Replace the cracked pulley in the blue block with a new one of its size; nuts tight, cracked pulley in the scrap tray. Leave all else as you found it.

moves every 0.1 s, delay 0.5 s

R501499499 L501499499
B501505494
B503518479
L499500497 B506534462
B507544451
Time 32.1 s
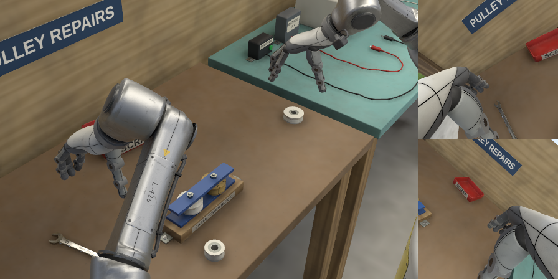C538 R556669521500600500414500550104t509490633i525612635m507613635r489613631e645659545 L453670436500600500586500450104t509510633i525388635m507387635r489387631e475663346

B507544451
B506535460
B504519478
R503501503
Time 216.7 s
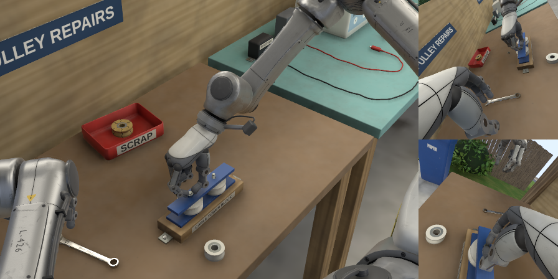C538 R494700458500599485405495468000t518540622i519563623m507549568r489546560e580600508 L440674406500600500492500400043t514479634i526420635m507419635r489457571e466625298

R501499501501470500500t500499500i500502500e516516520
R500498502500451501500i500502500
R501497502500445500500t500499500i500502500
R501497502500444500500t499495499i499505500m500500501r500500501
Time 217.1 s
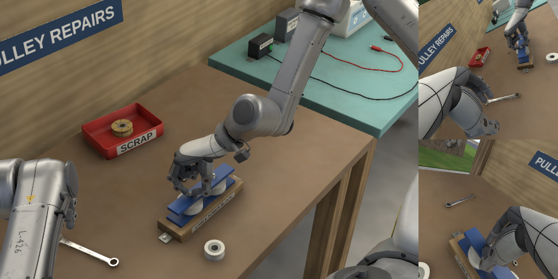C538 R494700458491599488405494529000t518539622i519563623m507549568r489546560e574593501 L440674406500600500492500400043t514479634i526420635m507419635r489457571e465624299

R500497500500443500500t499493500i499506500m500499505r500498505e486525502
R500498500499443500500m500498508r500497507
R501499501499444499500m500499508r500498507
R501499500499444499500m499500506r500500506
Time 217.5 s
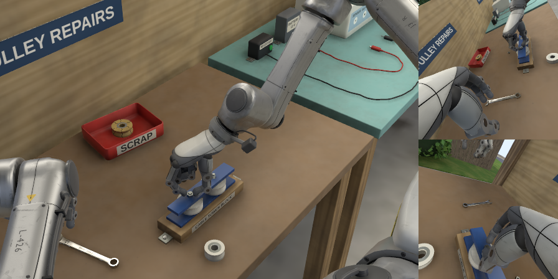C538 R494700458499599486404495472003t518538622i519565623m507549568r489546560e580599508 L440674406500600500492500400043t514479634i526420635m507419635r489457571e465624299

R501499499500444499500t500499500r500500504
R501499498500443499500m500500502e450522458
R501499498501443499500r500500501
R501499498501444499500m500500501
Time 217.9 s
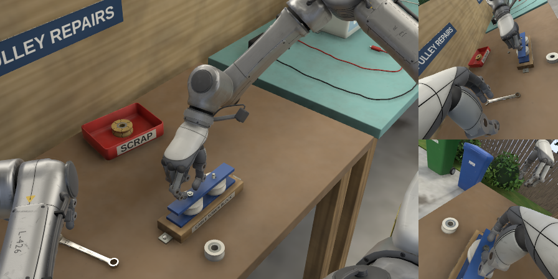C538 R494700458509599489455495411011t516531622i518571623m507547576r489543567e571609506 L440674406500600500492500400043t514479634i526420635m507419635r489457571e466624298

R502499498501444499500
R502499498501444500500
R502498498501443500500e476496455
R503498498501443499500
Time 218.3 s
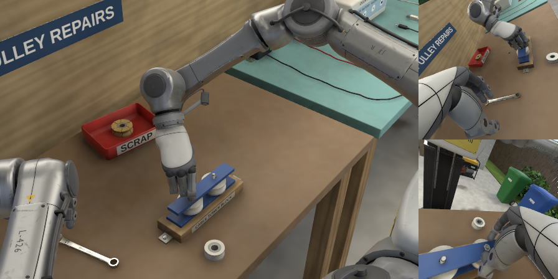C538 R494700459514599499535494406013t516530622i518571623m507547579r489543571e552617491 L440674406500600500492500400043t514479634i526420635m507419635r489457571e466624298

R503498498502443499500
R503499499502444500500
R503499500501444500500
R503499500501444500500
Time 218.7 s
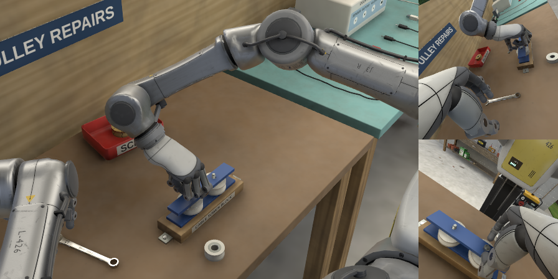C538 R494700458509599509592495461013t516530622i518571623m507547580r489544571e541618474 L440674406500600500491500400043t514479634i526420635m507419635r489457571e466624299

R503500500501443500500e508476499
R503500501501443500500
R502500501500444500500
R502500501500445500500
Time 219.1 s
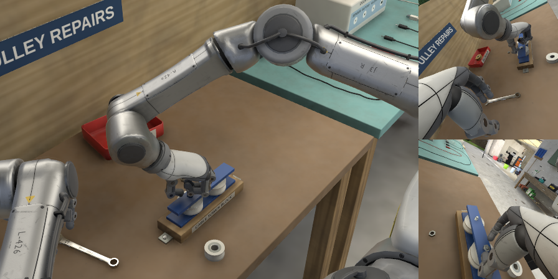C538 R494700458499599514592495540013t516530622i518571623m507547580r489544571e539607464 L440674406500600500492500400043t514479634i526420635m507419635r489457571e466624299

R502500500501444500500
R503500499501456500500
R503499499500478500500
hold
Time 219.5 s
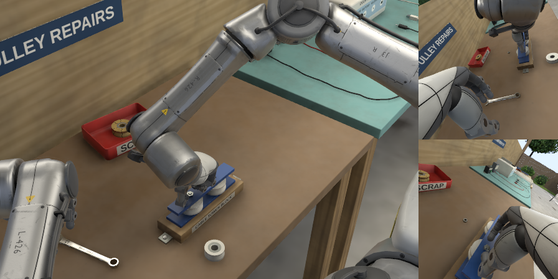C538 R494700458489599509533495594013t516530622i518571623m507547580r489544571e544596466 L440674406500600500492500400043t514479634i526420635m507419635r489457571e465624299

hold
hold
hold
Rt500502500i500499500
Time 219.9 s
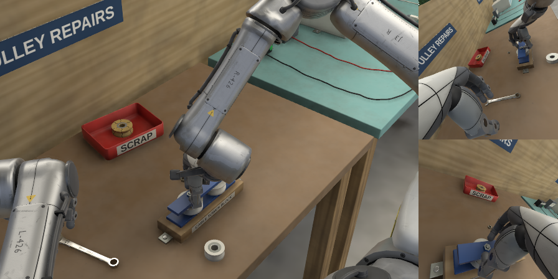C538 R495701458486599502474494596013t516530622i518571623m507547580r489544571e551588471 L440674406500600500492500400043t514479634i526420635m507419635r489457571e465624299

Rt501505500i500496500
R501499501
Rt501505500i501496500
Rt501505500i501496500
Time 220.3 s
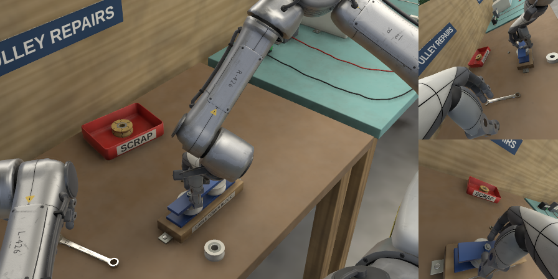C538 R494701458486599502474495596013t516530622i518571623m507547580r489544571e551588471 L440674406500600500492500400043t514479634i526420635m507419635r489457571e465624299

Rt501505500i501496500
Rt501504500i500496500
Rt500500499i500496500
Rt500502499i499499499
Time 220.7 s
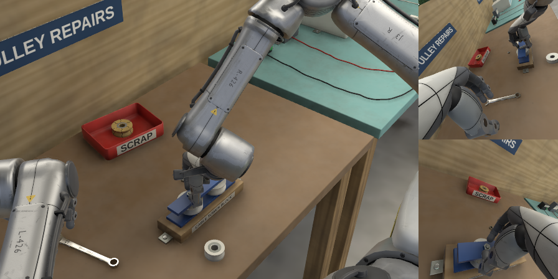C538 R494701458486599502474495596006t517535622i518568623m507547580r489544571e551588471 L440674406500600500492500400043t514479634i526420635m507419635r489457571e465624299

Rt500505498i500497498m500500498r500500499
R501499500500503500500m500500496r500500497
R501499500500522501500
R501500500500543501500t500505499i500497499m500500497r500500497
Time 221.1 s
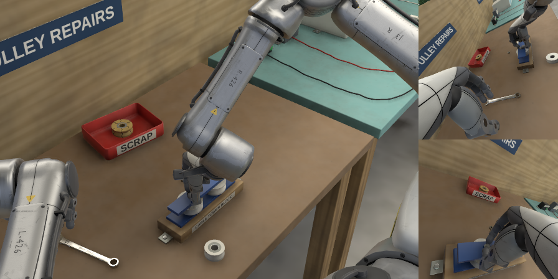C538 R494701458486599502474495596000t518539622i519563624m507547580r489544571e551588471 L440674406500600500492500400043t514479634i526420635m507419635r489457571e465624299

R500500499500553500500t501507498i501496498m500500497r500500497
R499500500500555500500t501507498i501495498m500500497r500500497
R499501500500556500500t501508498m500500497r500501497
R500501501500556500500t501507498m500500497r500501497
R500501501500555500500i501494497m500500497r500501497e489537502
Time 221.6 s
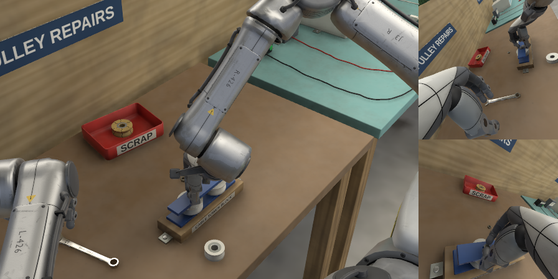C538 R494700458486599505495495600000t518539622i519563623m507547576r489544568e547592468 L440674406500600500492500400043t514479634i526420635m507419635r489457571e465624299

R500501502500555500500t501507497m500500497r500501497
R500501502500555501500
R501501502500556501500t500507497m500501498r500501499
R501501503500556501500
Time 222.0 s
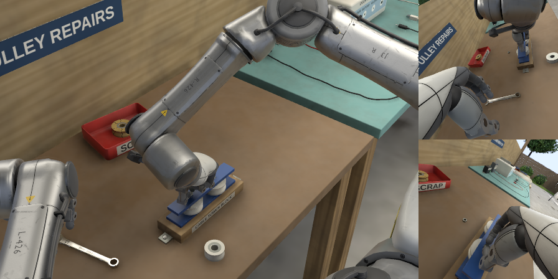C538 R494700458494599514569494573000t518540622i519563623m507547572r489544564e540606465 L440674406500600500492500400043t514479634i526420635m507419635r489457571e465624299

R501501503499555500500e512521529
R502501503499555500500
R502501503500556500500
R503500503500556501500
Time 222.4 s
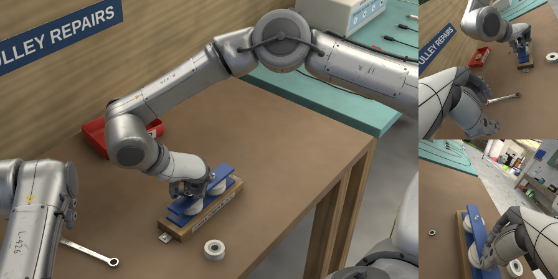C538 R494700458505599514600494501000t518540622i519563623m507547569r489546561e539619471 L440674406500600500492500400043t514479634i526420635m507419635r489457571e465624299

R503500502500556501500
R503500502499556500500e544489544
R503500502499556501500
R504500502499556501500
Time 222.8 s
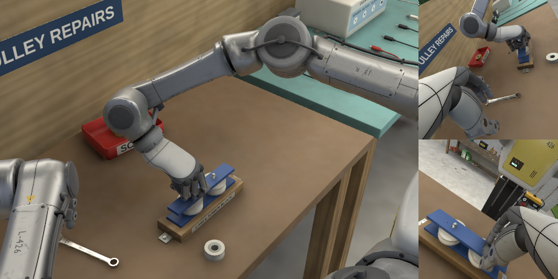C538 R494701458514599506570494429000t518540622i519563623m507548568r489546561e546624486 L440674406500600500492500400043t514479634i526420635m507419635r489457571e466624299

R504500501499556501500
R504500501499556500500
R503500500499556501500
R503500499499556501500t500507498m500501500
